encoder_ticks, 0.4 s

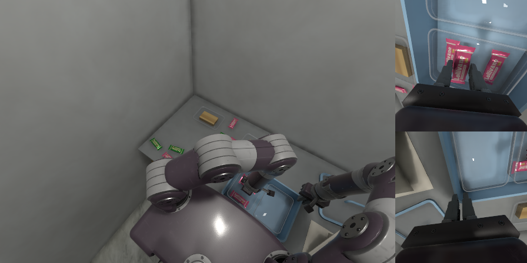R joints 11 41 39 88 0 12 -8, 414 -261 132, 0 0 -100, 5 100 0, 12. L joints -43 55 37 89 37 -17 93, 357 -34 65, 28 -2 -96, -96 5 -28, 39. Torso joints 825. Base. Camera 0 40 939, 45 33 -83, 58 -81 0
2177,2513,2491,3044,2046,2188,1954,12,1557,2671,2467,3065,2472,1850,3103,39,825,0,0,2048

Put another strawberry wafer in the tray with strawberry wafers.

2177,2507,2491,3049,2046,2191,1954,12,1557,2755,2439,3028,2431,1833,3145,37,822,0,0,2048
